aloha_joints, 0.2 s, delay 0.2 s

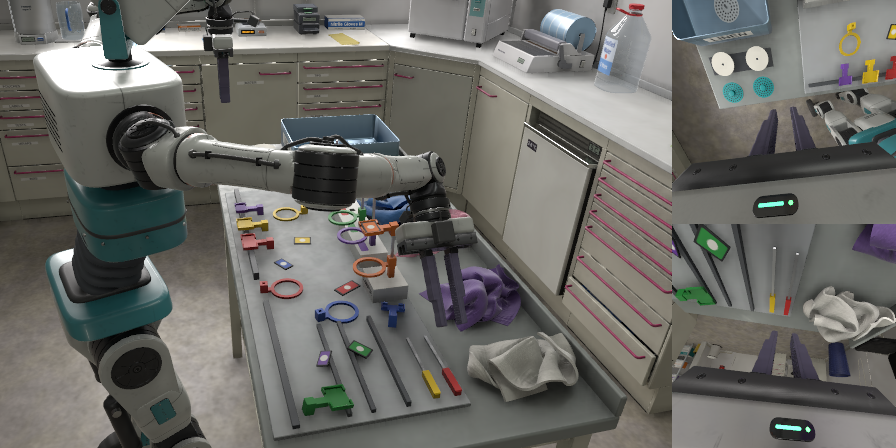R joints 109 63 -125 92 -112 102 -46, 414 -574 123, -21 -64 -74, 95 -30 0, 25. L joints 124 66 -104 109 -71 102 25, 400 329 255, 0 0 -100, -31 -95 0, 24. Torso joints 402. Base. Camera -183 -1126 738, 48 73 -49, 85 -53 3
[2.168, 1.144, -1.813, 1.894, -1.246, 1.780, 0.439, 0.19, 1.900, 1.105, -2.183, 1.607, -1.962, 1.775, -0.798, 0.19, 0.402, 0.000, 0.000, 0.000]

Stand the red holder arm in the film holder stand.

[2.168, 1.144, -1.814, 1.894, -1.246, 1.780, 0.439, 0.19, 1.769, 1.072, -2.215, 1.545, -2.013, 1.671, -0.741, 0.19, 0.402, 0.000, 0.000, 0.000]
